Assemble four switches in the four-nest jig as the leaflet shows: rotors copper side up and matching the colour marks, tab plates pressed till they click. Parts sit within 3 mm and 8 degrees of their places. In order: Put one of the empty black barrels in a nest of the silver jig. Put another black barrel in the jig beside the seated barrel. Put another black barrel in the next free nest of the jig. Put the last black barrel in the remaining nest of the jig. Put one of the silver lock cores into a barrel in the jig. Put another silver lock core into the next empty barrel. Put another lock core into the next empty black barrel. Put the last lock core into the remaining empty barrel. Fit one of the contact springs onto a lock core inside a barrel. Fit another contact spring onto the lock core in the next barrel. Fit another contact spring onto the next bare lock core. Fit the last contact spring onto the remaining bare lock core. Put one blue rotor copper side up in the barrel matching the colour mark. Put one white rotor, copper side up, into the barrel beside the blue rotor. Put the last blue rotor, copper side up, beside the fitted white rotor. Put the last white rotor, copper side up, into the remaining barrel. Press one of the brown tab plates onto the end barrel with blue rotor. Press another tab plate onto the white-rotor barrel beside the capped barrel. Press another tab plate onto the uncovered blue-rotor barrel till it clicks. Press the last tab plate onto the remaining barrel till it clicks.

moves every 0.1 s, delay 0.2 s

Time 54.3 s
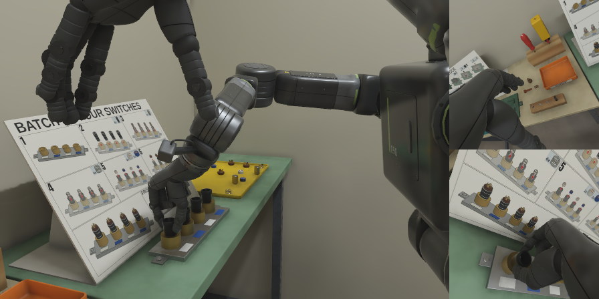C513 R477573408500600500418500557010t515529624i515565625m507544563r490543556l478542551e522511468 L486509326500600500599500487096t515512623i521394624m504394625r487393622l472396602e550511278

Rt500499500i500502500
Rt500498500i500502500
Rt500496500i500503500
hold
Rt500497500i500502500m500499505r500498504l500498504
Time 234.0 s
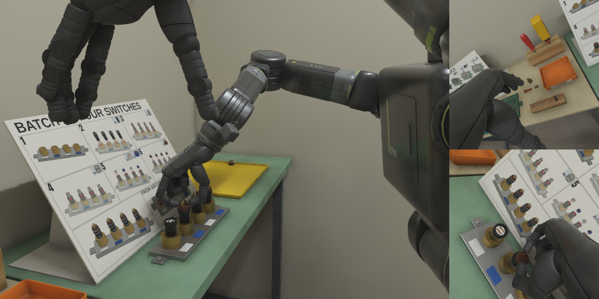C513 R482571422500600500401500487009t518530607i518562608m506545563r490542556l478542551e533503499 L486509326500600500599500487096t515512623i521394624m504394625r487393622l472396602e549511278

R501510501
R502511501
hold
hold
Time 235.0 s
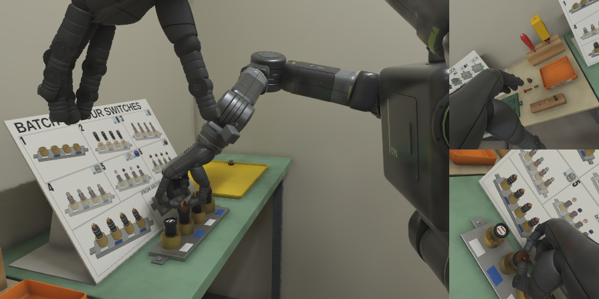C513 R482572422499600500401499487009t517530606i518563608m506545563r490542556l478542551e532504499 L486509326500600500599500487096t515512623i521394624m504394625r487393622l472396602e549511278

R501499501
hold
hold
Rt500503498i500495498
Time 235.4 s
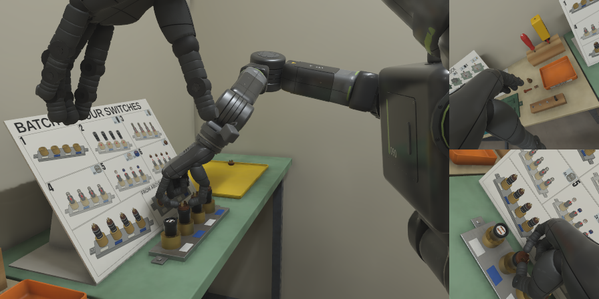C513 R482571422500600500401500487009t518530606i518563608m506545563r490542556l478542551e532504499 L486509326500600500599500487096t515512623i521394624m504394625r487393622l472396602e549511278

Rt500500499i500499500
Rt500499500i500501500
Rt500498500i500502500
Rt500497500i500503500
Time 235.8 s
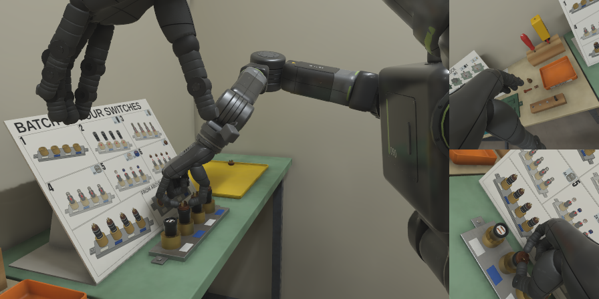C513 R482571422500600500401500487010t518529606i518563608m506545563r490542556l478542551e532504499 L486509326500600500599500487096t515512623i521394624m504394625r487393622l472396602e549511278

Rt500497500i500503500
Rt499496500i499505500m500499504r500500503l500499503
Rm500498507r500499504
Rm500498508r500497504l501498506
Rm500500506r500499505l500499503
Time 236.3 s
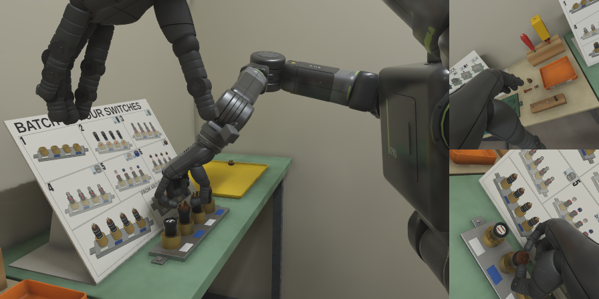C513 R482572423500600500401500487016t517525606i517568608m506544565r490542558l478541553e532504499 L486509326500600500599500487096t515512623i521394624m504394625r487393622l472396602e549511278

R501494501m500501504r500500504l500500503
R501487501m500501503r500501503l500500502e502490499
R502480506r500500502
R504478515500501500500r500500502
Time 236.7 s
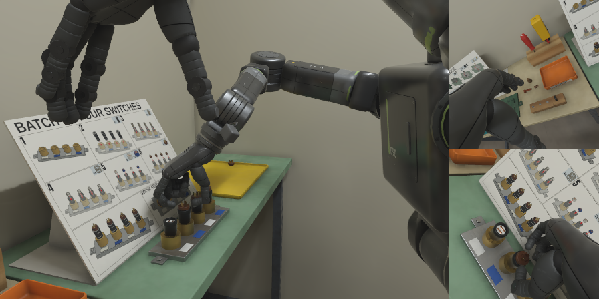C513 R482570422500600500401500487018t517524606i517570608m506544573r490541564l478540557e533502499 L486509326500600500599500487096t515512623i521394624m504394625r487393622l472396602e549511278

R506480528500502500500l501500501
R509485542500503500500
R511489552500504500500e530497539
R512493558500505500500l500499501e536499541
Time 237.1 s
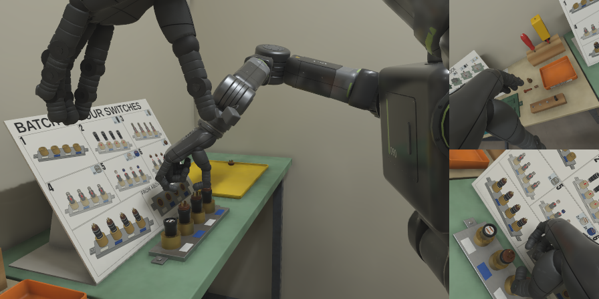C513 R483563430500600500401500488018t517524606i517570608m506544574r490541566l479540559e539499507 L486509326500600500599500487096t515512623i521394624m504394625r487393622l472396602e549511278

R512496559500505500500e539503540
R512498559500506500500e540509538
R512500560500506499500e542511535
R511499561500506499500e544509531
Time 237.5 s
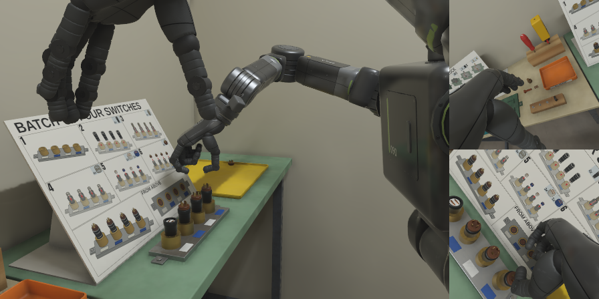C513 R488560452499600500400499495018t517524606i517570608m506544574r490541566l479539560e555500524 L486509326500600500599500487096t515512623i521394624m504394625r487393622l472396602e549511278

R512499560500506500500
R512499559500506500500
R512499559500507500500
R511499560501507500500
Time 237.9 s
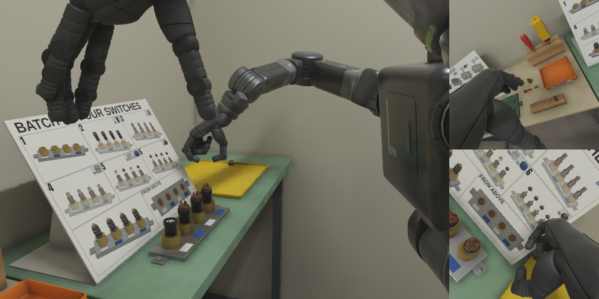C513 R492561476500600500400500503018t517524606i517570608m506544574r490541566l479539560e573505535 L486509326500600500599500487096t515512623i521394624m504394625r487393622l472396602e549511278

R512499560501507500500
R512499559500506500500
R512499559500506500500
R511499560500507500500
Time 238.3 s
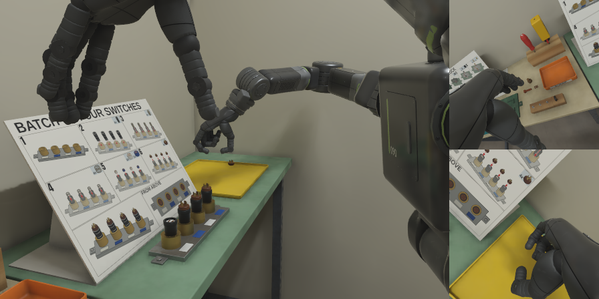C513 R497560499500600500401500513018t517524606i517570608m506544574r490541566l479539560e590512541 L486509326500600500599500487096t515512623i521394624m504394625r487393622l472396602e549511278

R511499560501507500500
R512500559501506500500
R512502558500506500500
R511504559500506500500
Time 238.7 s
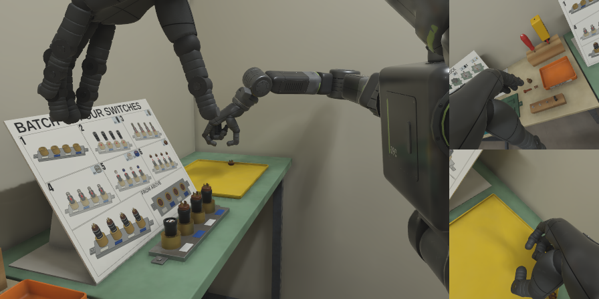C513 R502560523500600500402500521018t517524606i517570608m506544574r490541566l479539560e602517542 L486509326500600500599500487096t515512623i521394624m504394625r487393622l472396602e549511278

R511510558500506500500
R511517555501505500500
R509527546501504500500
R506535534500504500500
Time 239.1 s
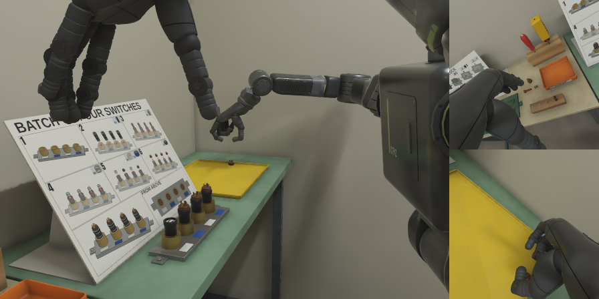C513 R506564546500600499404500529018t517524606i517570608m506544574r490541566l479539560e609520542 L486509326500600500599500487096t515512623i521394624m504394625r487393622l472396602e549511278

R504535521500503500500
R502529510
R501518503
R501508500
